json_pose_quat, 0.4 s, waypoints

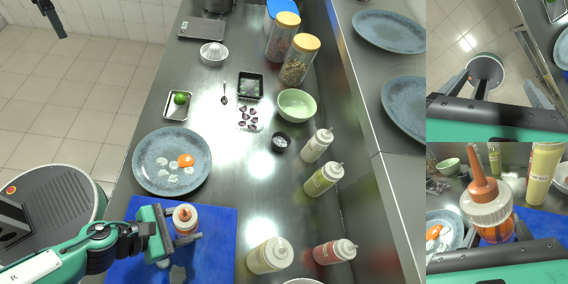R 510 -682 94, 85 -26 -45, -28 -96 1, 57. L 493 -91 304, 0 0 -100, 0 -100 0, 110. Camera 435 -794 672, 38 38 -84, 78 -62 7
{"right": {"position": [0.510, -0.682, 0.094], "rotation": [0.080, 0.845, -0.117, 0.516], "gripper": 0.057}, "left": {"position": [0.493, -0.091, 0.304], "rotation": [0.000, -1.000, 0.000, 0.001], "gripper": 0.110}}

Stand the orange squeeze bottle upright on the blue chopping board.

{"right": {"position": [0.510, -0.682, 0.092], "gripper": 0.079}}
